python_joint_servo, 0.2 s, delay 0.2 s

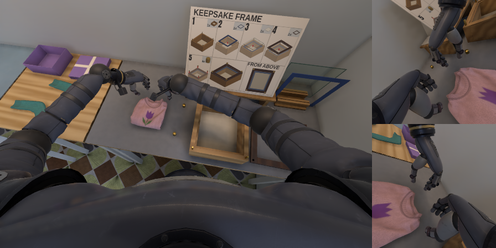R joints 44 8 -70 79 21 -56 37, 547 98 852, 5 4 -100, 84 54 7, 36, tips 15 21 125, 21 72 126, 4 73 125, -13 73 121, -28 75 109. L joints 32 41 -43 83 71 -50 -31, 573 219 851, 4 -5 -100, -67 74 -7, 36, tips 15 -21 124, 21 -72 125, 4 -73 125, -13 -73 121, -27 -75 109. Torso joints 780. Base. Head 0 66. Camera 110 0 1468, 41 0 -91, 0 -100 0
right.servo_j([0.775, 0.131, -1.226, 1.384, 0.359, -0.981, 0.648])
right.gripper.move(0.036)
right.move_thumb(0.015, 0.021, 0.125)
right.move_index(0.021, 0.072, 0.126)
right.move_middle(0.004, 0.073, 0.125)
right.move_ring(-0.013, 0.073, 0.121)
right.move_little(-0.028, 0.075, 0.109)
left.servo_j([0.563, 0.722, -0.742, 1.446, 1.231, -0.868, -0.542])
left.gripper.move(0.036)
left.move_thumb(0.015, -0.021, 0.124)
left.move_index(0.021, -0.072, 0.125)
left.move_middle(0.004, -0.073, 0.125)
left.move_ring(-0.013, -0.073, 0.121)
left.move_little(-0.027, -0.075, 0.109)
torso.move(0.780)
base.move(0.000, 0.000, 0.000)
head.move(-0.001, 1.151)

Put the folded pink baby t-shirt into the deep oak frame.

right.servo_j([0.767, 0.129, -1.229, 1.388, 0.345, -0.982, 0.656])
right.gripper.move(0.049)
right.move_thumb(0.015, 0.014, 0.125)
right.move_index(0.021, 0.079, 0.126)
right.move_middle(0.004, 0.080, 0.125)
right.move_ring(-0.013, 0.079, 0.121)
right.move_little(-0.028, 0.082, 0.109)
left.servo_j([0.553, 0.728, -0.741, 1.457, 1.229, -0.863, -0.538])
left.gripper.move(0.049)
left.move_thumb(0.015, -0.014, 0.124)
left.move_index(0.021, -0.079, 0.125)
left.move_middle(0.004, -0.080, 0.125)
left.move_ring(-0.013, -0.080, 0.121)
left.move_little(-0.027, -0.082, 0.109)
head.move(0.001, 1.150)
